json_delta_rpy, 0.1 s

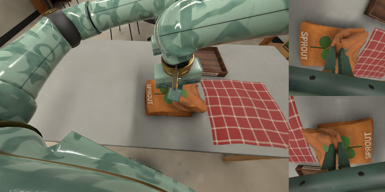R 406 14 148, 12 -17 -98, -40 89 -20, 7. L 526 65 149, 5 -21 -98, 41 -88 22, 7. Base. Camera 175 27 456, 49 21 -84, 39 -92 0

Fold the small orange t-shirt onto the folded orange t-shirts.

{"right": {"position": {"x": -1.7, "y": 3.6, "z": -4.1}, "rotation": {"roll": -0.2, "pitch": -0.1, "yaw": 0.0}}, "left": {"position": {"x": -1.1, "y": 3.1, "z": -3.8}}}
